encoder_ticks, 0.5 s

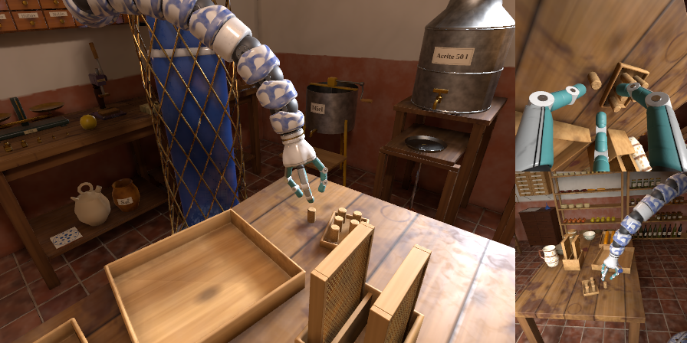R joints -4 34 -36 -10 4 -11 22, 597 420 92, 21 27 -94, 58 74 34, 52, tips 0 -34 146, 29 17 147, -29 17 147. Torso joints 674. Camera 1280 285 539, -88 -1 -48, 2 100 -5
2004,2434,1639,1930,2099,1919,2301,52,0,-34,146,29,17,147,-29,17,147,674

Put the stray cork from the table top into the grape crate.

1914,2413,1709,1917,2011,1941,2310,53,0,-35,146,30,17,147,-30,17,147,674
